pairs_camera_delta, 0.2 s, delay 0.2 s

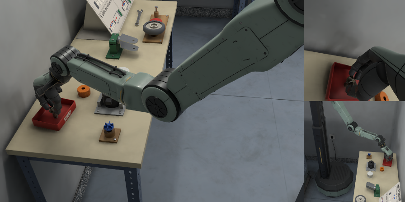R -336 19 1153, 3 75 66, -75 -42 51, 26, tips 20 31 149, 31 76 150, 8 76 150, -13 51 67. Camera 1657, -3 -75 -66

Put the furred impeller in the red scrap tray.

position x=+2 y=-14 z=-13 rotation rx=-0.1 ry=-1.4 rz=-1.3 grip=+11 thumb thumb_x=+0 thumb_y=-6 thumb_z=+0 index index_x=+0 index_y=+9 index_z=+0 middle middle_x=+0 middle_y=+9 middle_z=+0 ring ring_x=+0 ring_y=-1 ring_z=+4
